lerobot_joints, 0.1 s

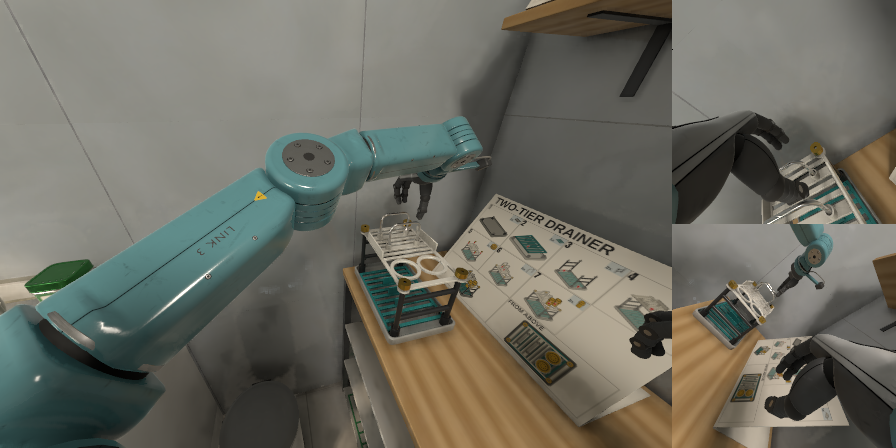R joints 120 69 -96 129 69 -48 28, 520 -197 232, 34 4 -94, 71 64 28, 36, tips 15 21 124, 24 72 125, 6 72 126. L joints 122 3 -115 38 77 -82 89, 742 185 260, 16 3 -99, -59 -80 -12, 63, tips 15 -8 124, 24 -86 125, 6 -86 125. Torso joints 208. Base. Head 34 29. Camera 186 50 507, 73 48 -49, 55 -83 0
{"right_j1.pos": 120.4, "right_j2.pos": 68.7, "right_j3.pos": -96.2, "right_j4.pos": 129.3, "right_j5.pos": 68.7, "right_j6.pos": -48.3, "right_j7.pos": 28.1, "right_grip.pos": 38, "right_thumb_x.pos": 14.7, "right_thumb_y.pos": 21.1, "right_thumb_z.pos": 124.2, "right_index_x.pos": 23.8, "right_index_y.pos": 72.2, "right_index_z.pos": 125.1, "right_middle_x.pos": 6.4, "right_middle_y.pos": 72.1, "right_middle_z.pos": 125.6, "left_j1.pos": 122.1, "left_j2.pos": 2.7, "left_j3.pos": -114.8, "left_j4.pos": 38.0, "left_j5.pos": 77.0, "left_j6.pos": -82.5, "left_j7.pos": 88.8, "left_grip.pos": 66, "left_thumb_x.pos": 15.3, "left_thumb_y.pos": -8.0, "left_thumb_z.pos": 124.2, "left_index_x.pos": 23.6, "left_index_y.pos": -85.8, "left_index_z.pos": 125.1, "left_middle_x.pos": 6.2, "left_middle_y.pos": -86.1, "left_middle_z.pos": 125.3, "t1.pos": 208.2, "forward.pos": 0.0, "left.pos": 0.0, "turn_left.pos": 0.0, "pan.pos": 33.7, "tilt.pos": 29.3}

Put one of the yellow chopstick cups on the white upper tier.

{"right_j1.pos": 120.4, "right_j2.pos": 68.8, "right_j3.pos": -96.2, "right_j4.pos": 129.4, "right_j5.pos": 68.7, "right_j6.pos": -48.4, "right_j7.pos": 28.1, "right_grip.pos": 37, "right_thumb_x.pos": 14.7, "right_thumb_y.pos": 21.3, "right_thumb_z.pos": 125.0, "right_index_x.pos": 23.7, "right_index_y.pos": 72.0, "right_index_z.pos": 125.9, "right_middle_x.pos": 6.4, "right_middle_y.pos": 72.1, "right_middle_z.pos": 125.6, "left_j1.pos": 123.6, "left_j2.pos": 3.4, "left_j3.pos": -112.7, "left_j4.pos": 48.2, "left_j5.pos": 72.9, "left_j6.pos": -75.9, "left_j7.pos": 92.4, "left_grip.pos": 66, "left_thumb_x.pos": 15.3, "left_thumb_y.pos": -7.5, "left_thumb_z.pos": 123.8, "left_index_x.pos": 23.6, "left_index_y.pos": -85.3, "left_index_z.pos": 125.7, "left_middle_x.pos": 6.2, "left_middle_y.pos": -86.2, "left_middle_z.pos": 125.3, "t1.pos": 208.2, "forward.pos": -0.1, "left.pos": -0.1, "turn_left.pos": 0.0, "pan.pos": 33.7, "tilt.pos": 29.3}
